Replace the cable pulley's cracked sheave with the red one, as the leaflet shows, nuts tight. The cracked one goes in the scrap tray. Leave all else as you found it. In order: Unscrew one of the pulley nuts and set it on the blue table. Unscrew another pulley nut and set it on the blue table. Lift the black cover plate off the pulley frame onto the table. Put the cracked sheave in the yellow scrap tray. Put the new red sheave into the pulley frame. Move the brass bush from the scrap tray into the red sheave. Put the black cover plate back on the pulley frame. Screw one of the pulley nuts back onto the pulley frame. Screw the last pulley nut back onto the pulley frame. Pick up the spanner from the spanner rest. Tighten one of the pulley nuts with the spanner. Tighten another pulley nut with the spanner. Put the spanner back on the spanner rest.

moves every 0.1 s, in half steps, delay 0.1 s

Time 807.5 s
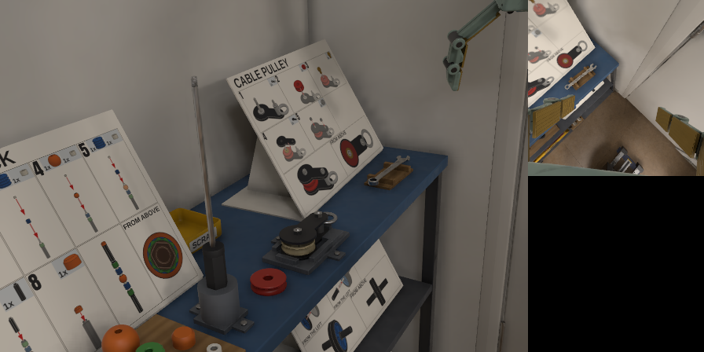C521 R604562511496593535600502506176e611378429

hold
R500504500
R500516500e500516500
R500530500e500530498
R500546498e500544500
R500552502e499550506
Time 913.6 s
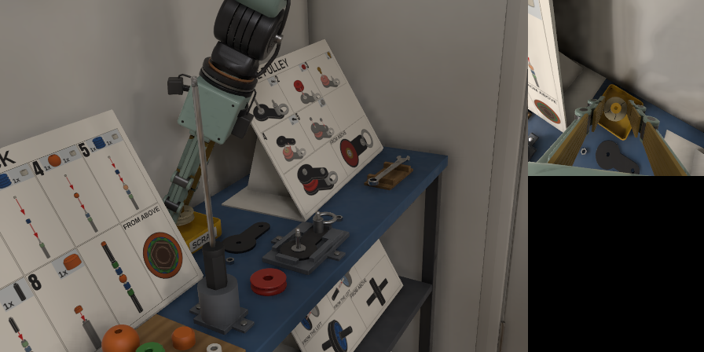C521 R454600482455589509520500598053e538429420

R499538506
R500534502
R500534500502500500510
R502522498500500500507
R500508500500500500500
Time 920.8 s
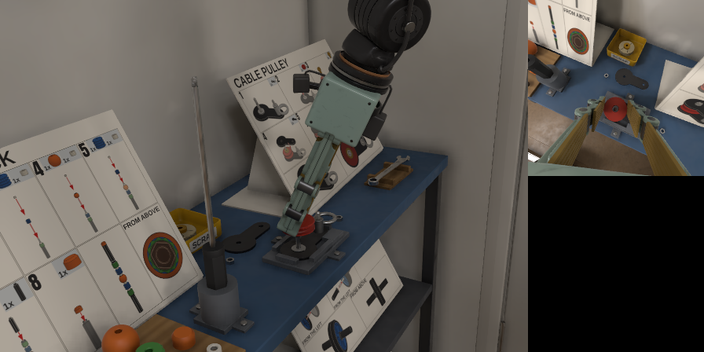C521 R506598463460591513531500595053e562411416

R500538500
R500538500
R502522500
R502510500
hold
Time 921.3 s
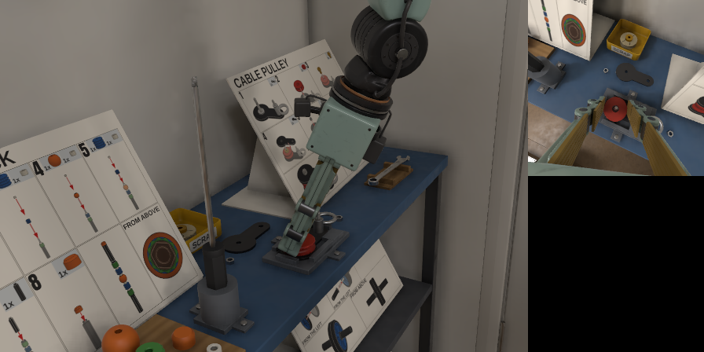C521 R506606463460591513530500595054e559417421

hold
R498502502
R496500501
hold
hold
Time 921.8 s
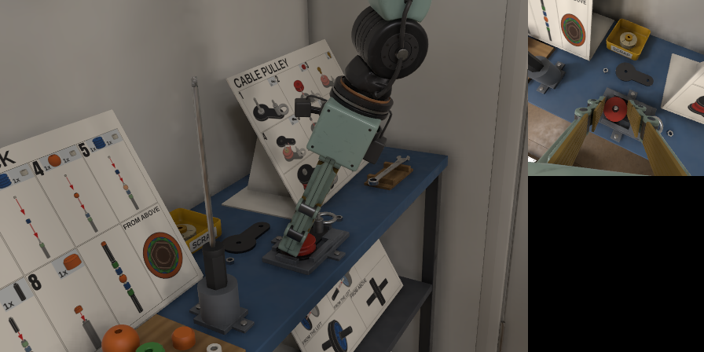C521 R506606463460591512531500595053e559417421

hold
R500500500500500500510
hold
hold
hold
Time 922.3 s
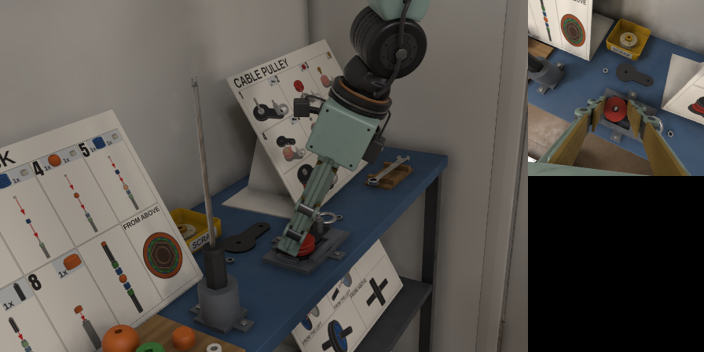C521 R506606463460591513531500595057e559417421

hold
hold
R500490500
R500470500
R492452503
R478446509500500502500
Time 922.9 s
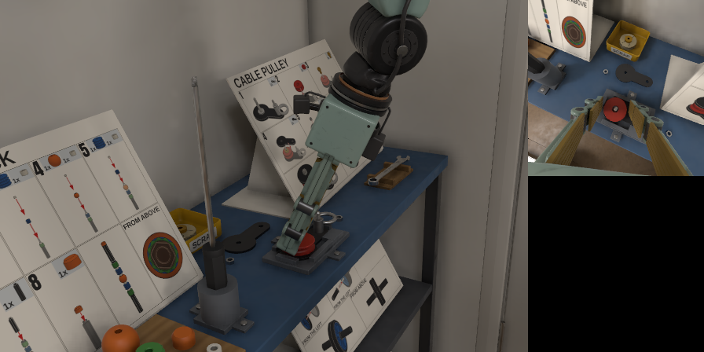C521 R506602463460591513531500595064e560413418

R451456519498500502492
R418474532497498504500
R390488544497498504487
R380494549
R376490548500500502493
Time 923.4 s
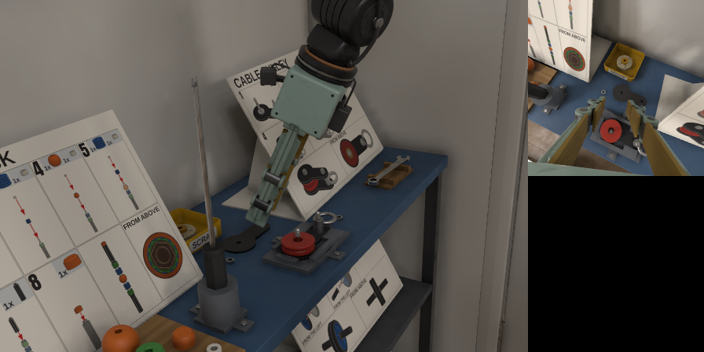C521 R487594470459591511530502595049e553415415

R373488550502500502500
R380488549504500503495
R388488544506502503500
R412498535506502503500
R444514522
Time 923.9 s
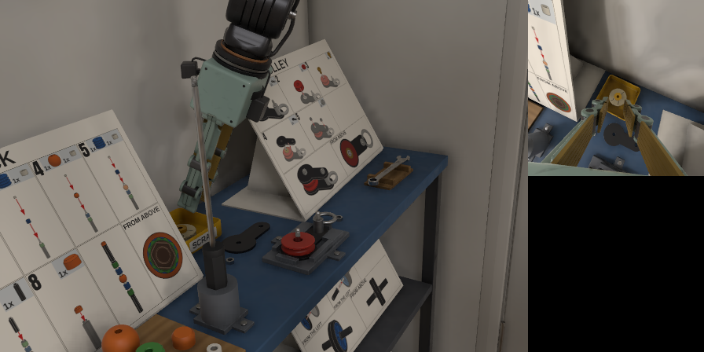C521 R461593481460591510530502596037e542423416

R472520510
R487512504
hold
R500500500
hold
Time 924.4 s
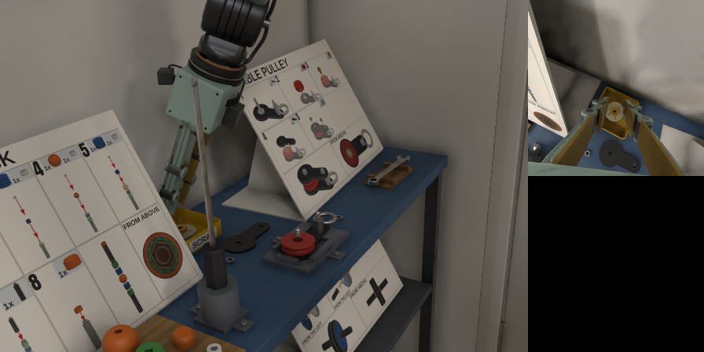C521 R453595484460591512530500595037e537427417

R500508500502500500500
R500526502502500500500
R500538500
R500542502
R500534500
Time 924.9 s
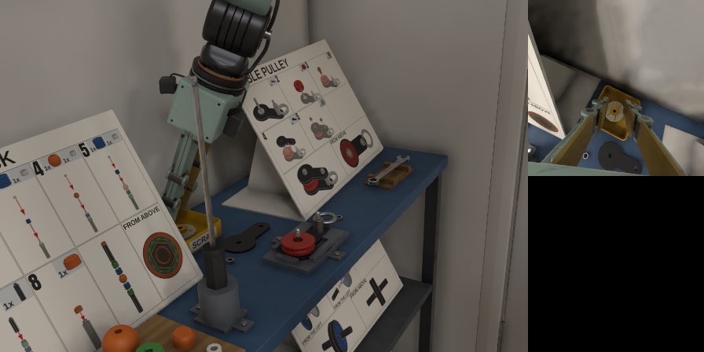C521 R453600484459590513530500595037e535430419

R500532500
R500522500
hold
hold
R500502500502500500490
